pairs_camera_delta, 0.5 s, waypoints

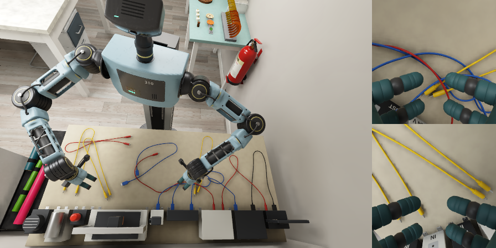R -480 258 799, -13 45 88, 89 44 -9, 26, tips 19 -21 109, 19 21 109, -19 21 109, -19 -21 109. L 18 282 878, -12 46 88, 73 -57 39, 22, tips 19 19 109, 19 -19 109, -19 -19 109, -19 19 109. Base. Camera 984, 13 -45 -88

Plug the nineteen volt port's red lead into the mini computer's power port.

R: position x=+0 y=+0 z=+0 rotation rx=-0.1 ry=+0.0 rz=+0.0 grip=+1 thumb thumb_x=+0 thumb_y=+0 thumb_z=+0 index index_x=+0 index_y=+1 index_z=+0 middle middle_x=+0 middle_y=+0 middle_z=+0 ring ring_x=+0 ring_y=+0 ring_z=+0 | L: position x=-137 y=-91 z=+29 rotation rx=+6.1 ry=-21.2 rz=-39.9 grip=-1 thumb thumb_x=+0 thumb_y=+0 thumb_z=+0 index index_x=+0 index_y=+0 index_z=+0 middle middle_x=+0 middle_y=-1 middle_z=+0 ring ring_x=+0 ring_y=+0 ring_z=+0 | base forward=+0 left=+0 turn_left=+0.0
